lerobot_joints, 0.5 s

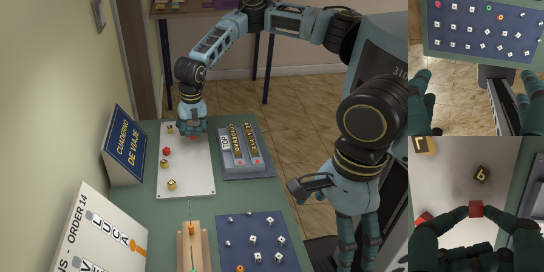R joints 97 52 -110 96 -88 74 43, 497 -259 921, 0 0 -100, -100 0 0, 15, tips 18 -15 131, 19 16 132, -19 -19 81, -19 12 105. L joints 127 69 -109 128 -70 95 -32, 361 241 1091, 0 0 -100, 0 -100 0, 112, tips 19 66 131, 19 -66 131, -19 -66 131, -19 66 131. Torso joints 722. Base. Camera 607 480 1504, -15 -77 -62, -98 21 -3
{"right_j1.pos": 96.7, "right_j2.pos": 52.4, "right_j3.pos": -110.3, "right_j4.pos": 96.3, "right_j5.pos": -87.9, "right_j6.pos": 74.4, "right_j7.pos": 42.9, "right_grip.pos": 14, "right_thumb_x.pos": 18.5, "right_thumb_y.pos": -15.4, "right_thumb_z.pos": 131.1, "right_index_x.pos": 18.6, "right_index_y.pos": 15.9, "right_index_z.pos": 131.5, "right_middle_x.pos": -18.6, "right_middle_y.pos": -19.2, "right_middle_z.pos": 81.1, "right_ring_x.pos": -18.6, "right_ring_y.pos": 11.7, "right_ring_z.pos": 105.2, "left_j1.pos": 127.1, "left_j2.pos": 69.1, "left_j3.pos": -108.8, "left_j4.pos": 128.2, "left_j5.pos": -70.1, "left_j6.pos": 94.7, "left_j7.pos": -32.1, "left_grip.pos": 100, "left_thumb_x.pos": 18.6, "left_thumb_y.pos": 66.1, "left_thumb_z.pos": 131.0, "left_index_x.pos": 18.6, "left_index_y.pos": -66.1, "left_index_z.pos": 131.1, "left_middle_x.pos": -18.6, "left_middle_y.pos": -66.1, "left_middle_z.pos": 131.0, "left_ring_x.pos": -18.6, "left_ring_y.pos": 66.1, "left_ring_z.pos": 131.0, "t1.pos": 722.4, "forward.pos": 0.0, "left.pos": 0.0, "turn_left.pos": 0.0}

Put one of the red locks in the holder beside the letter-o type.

{"right_j1.pos": 99.4, "right_j2.pos": 48.1, "right_j3.pos": -107.9, "right_j4.pos": 117.1, "right_j5.pos": -89.6, "right_j6.pos": 77.8, "right_j7.pos": 74.1, "right_grip.pos": 0, "right_thumb_x.pos": 18.5, "right_thumb_y.pos": -11.5, "right_thumb_z.pos": 130.0, "right_index_x.pos": 18.6, "right_index_y.pos": 7.2, "right_index_z.pos": 128.6, "right_middle_x.pos": -18.6, "right_middle_y.pos": -21.6, "right_middle_z.pos": 84.7, "right_ring_x.pos": -18.6, "right_ring_y.pos": 19.7, "right_ring_z.pos": 95.3, "left_j1.pos": 127.0, "left_j2.pos": 69.0, "left_j3.pos": -108.8, "left_j4.pos": 128.1, "left_j5.pos": -70.1, "left_j6.pos": 94.7, "left_j7.pos": -32.2, "left_grip.pos": 100, "left_thumb_x.pos": 18.6, "left_thumb_y.pos": 66.1, "left_thumb_z.pos": 131.0, "left_index_x.pos": 18.6, "left_index_y.pos": -66.1, "left_index_z.pos": 131.1, "left_middle_x.pos": -18.6, "left_middle_y.pos": -66.1, "left_middle_z.pos": 131.0, "left_ring_x.pos": -18.6, "left_ring_y.pos": 66.1, "left_ring_z.pos": 131.0, "t1.pos": 722.4, "forward.pos": 0.0, "left.pos": 0.0, "turn_left.pos": 0.0}
